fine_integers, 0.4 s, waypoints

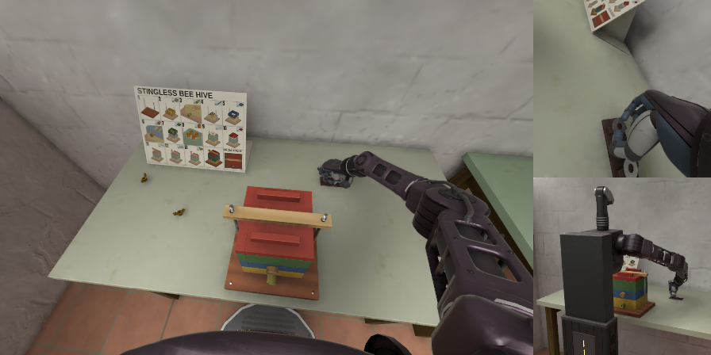R 612 -181 16, 3 3 -100, 73 69 4, 10, tips 14 22 91, 15 54 92, 5 37 54, -8 34 49, -18 33 44. Base. Camera 126 4 645, 60 5 -80, 8 -100 0
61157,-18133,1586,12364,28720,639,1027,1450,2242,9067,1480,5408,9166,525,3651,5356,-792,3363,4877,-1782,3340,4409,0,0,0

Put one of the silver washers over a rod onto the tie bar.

58673,-14753,7361,10504,29428,554,0,1444,2699,8841,1589,4628,8938,525,3728,5307,-889,3526,4732,-1798,3509,4266,-4,16,1
